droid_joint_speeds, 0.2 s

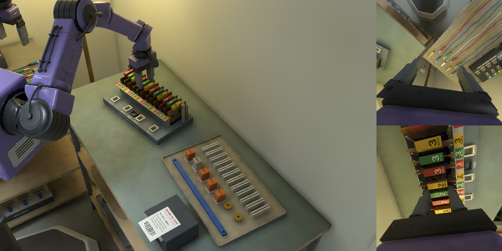R joints 129 -8 -6 81 28 -58 -59, 583 -233 111, 0 -1 -100, -93 37 0, 43. L joints 138 53 56 114 85 103 -161, 443 217 266, 0 0 -100, 0 100 0, 94. Torso joints 739. Base. Camera -435 -858 1018, 66 29 -69, 40 -91 0

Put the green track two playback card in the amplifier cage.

[0.00, -0.01, 0.00, 0.00, 0.00, -0.01, 0.01, 0.41, 0.00, 0.01, 0.00, 0.00, 0.00, 0.00, 0.00, 0.00, 0.000, 0.000, 0.000, 0.00]
